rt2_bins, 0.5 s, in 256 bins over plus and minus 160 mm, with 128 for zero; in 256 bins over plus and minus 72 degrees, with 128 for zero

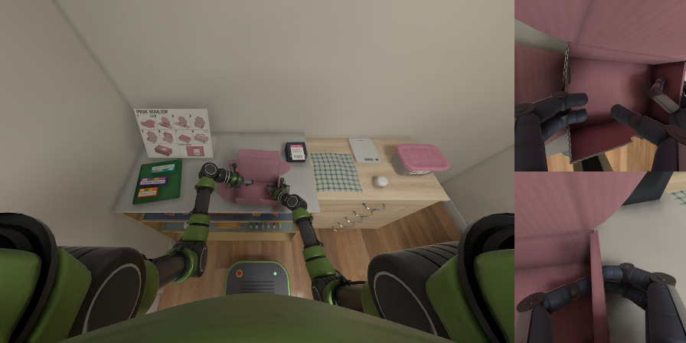R 561 -119 884, 74 -7 -67, -9 -100 0, 5, tips 0 -12 127, 12 10 129, -12 10 129. L 537 70 932, 19 -36 -91, -12 -93 35, 28, tips 0 22 126, 12 -23 129, -12 -23 129. Base. Head 0 57. Camera 99 1 1753, 54 0 -84, 0 -100 0

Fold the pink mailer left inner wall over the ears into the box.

0 128 128 128 128 128 128 254 128 128 128 128 128 128 128 128 128 130 148 153 126 125 134 207 128 129 130 128 129 129 128 129 129 128 128 128 128 128
